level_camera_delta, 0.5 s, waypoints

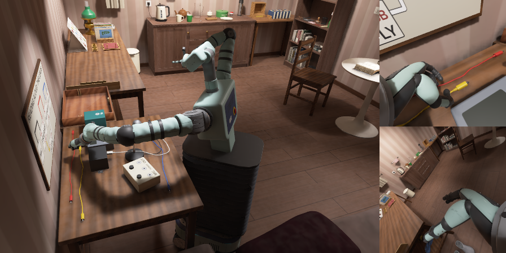R -49 659 1743, -75 30 59, 66 43 62, 81, tips 13 -10 103, 18 89 104, 3 90 105. L -569 953 1198, -11 88 46, 95 -4 31, 15, tips 14 -20 91, 15 -59 92, 5 -37 63. Base. Camera 998, 2 55 83, 100 -4 0

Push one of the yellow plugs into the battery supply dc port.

R500500500 L496509510498499499501t500499499i500500500m500501499 B500500500
